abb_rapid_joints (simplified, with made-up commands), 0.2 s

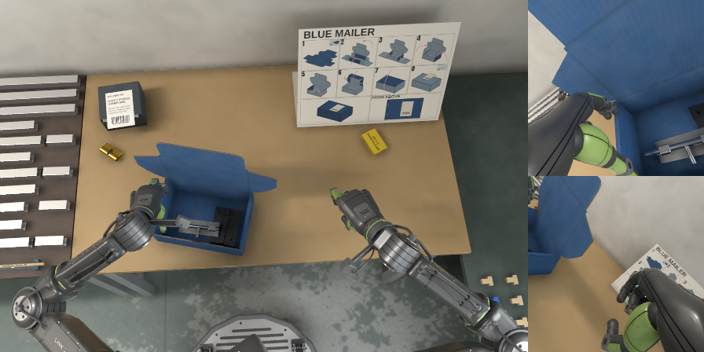R joints 78 83 -62 135 73 -54 33, 425 -239 184, 28 13 -95, 86 41 31, 15, tips 17 26 107, 17 68 108, 6 43 74, -10 40 66, -21 39 60. L joints 62 50 -49 123 51 -94 59, 474 198 113, 2 -5 -100, -100 -3 -2, 85, tips 15 5 124, 23 -94 125, 6 -95 125, -10 -40 66, -21 -39 59. Torso joints 297. Base. Camera 108 -43 1290, 35 -2 -94, -5 -100 0
T_ROB_R: MoveAbsJ [77.9,83.4,-61.9,134.6,73.2,-53.8,32.9], v10, fine, tool0;
T_ROB_R: g_MoveTo 14.6;
T_ROB_R: Set_thumb [17.4,26.1,106.6];
T_ROB_R: Set_index [17.1,67.9,107.8];
T_ROB_R: Set_middle [6.4,43.5,74.4];
T_ROB_R: Set_ring [-10.2,40.1,66.1];
T_ROB_R: Set_little [-21.1,39.0,59.5];
T_ROB_L: MoveAbsJ [61.8,50.4,-49.0,123.3,51.0,-94.4,59.0], v10, fine, tool0;
T_ROB_L: g_MoveTo 85.0;
T_ROB_L: Set_thumb [15.1,5.2,124.3];
T_ROB_L: Set_index [23.4,-94.1,125.5];
T_ROB_L: Set_middle [6.0,-95.5,125.3];
T_ROB_L: Set_ring [-9.9,-40.2,66.0];
T_ROB_L: Set_little [-21.5,-39.2,59.2];
Set_torso [296.7];
Set_base [0.0,0.0,0.0];

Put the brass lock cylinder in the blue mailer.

T_ROB_R: Set_index [17.0,67.7,107.6];
T_ROB_R: Set_middle [6.4,43.5,74.5];
T_ROB_R: Set_ring [-10.2,40.7,65.9];
T_ROB_R: Set_little [-20.8,39.0,59.6];
T_ROB_L: MoveAbsJ [59.9,54.0,-46.9,119.3,48.0,-94.0,63.6], v300, fine, tool0;
T_ROB_L: g_MoveTo 81.9;
T_ROB_L: Set_thumb [15.2,4.2,124.8];
T_ROB_L: Set_index [23.4,-92.1,125.5];
T_ROB_L: Set_middle [6.0,-92.5,125.3];
T_ROB_L: Set_ring [-10.0,-40.4,66.0];
T_ROB_L: Set_little [-21.0,-39.3,58.9];
Set_base [-0.2,0.2,0.0];
